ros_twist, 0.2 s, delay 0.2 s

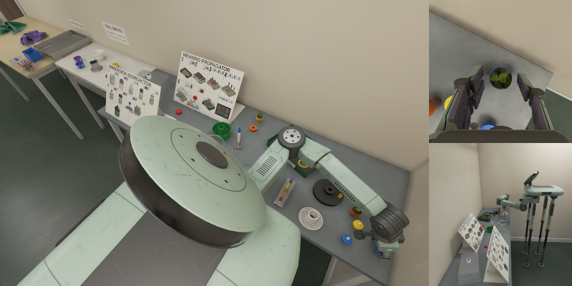R 509 -472 848, 16 -34 -93, -90 -44 0, 56. Base. Camera 17 -138 1736, 49 39 -78, 57 -82 -5

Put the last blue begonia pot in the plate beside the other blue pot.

twist: {linear: {x: -0.002, y: -0.001, z: 0.000}, angular: {x: -0.04, y: 0.00, z: 0.00}}
gripper: {position: 0.034}
cmd_vel: {linear: {x: 0.000, y: 0.000}, angular: {z: 0.00}}
